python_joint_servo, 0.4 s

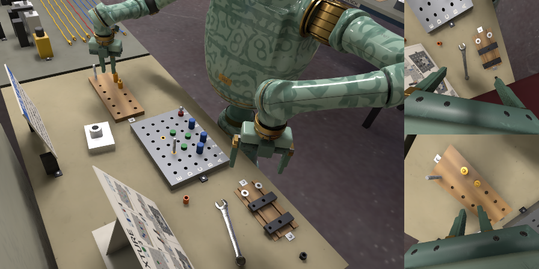R joints 15 53 -16 108 99 -126 22, 377 -391 997, 0 0 -100, -72 69 0, 26. L joints 114 66 -124 116 -114 89 -118, 386 333 1106, -1 1 -100, -65 76 1, 110. Torso joints 471. Base. Camera 871 563 1681, -54 -47 -69, -72 68 10
right.servo_j([0.262, 0.919, -0.272, 1.886, 1.730, -2.193, 0.386])
right.gripper.move(0.026)
left.servo_j([1.996, 1.147, -2.164, 2.029, -1.985, 1.547, -2.054])
left.gripper.move(0.110)
torso.move(0.471)
base.move(0.000, 0.000, 0.000)

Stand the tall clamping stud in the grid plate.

right.servo_j([0.156, 0.948, -0.043, 1.634, 1.655, -2.084, -0.084])
left.servo_j([1.997, 1.147, -2.165, 2.029, -1.986, 1.548, -2.054])
